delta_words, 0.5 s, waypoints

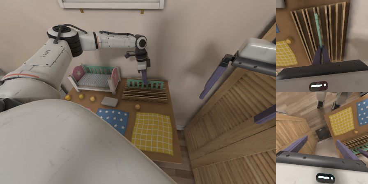R 271 223 165, -1 100 0, -79 0 62, 128. L 52 406 496, 17 98 -2, 11 0 99, 6. Base. Head 38 45. Camera 476, 0 71 70, 100 0 0

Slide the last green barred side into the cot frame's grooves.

R right 0 L left 16 up 130 near 25 tipaway 0 close 5 B500500500
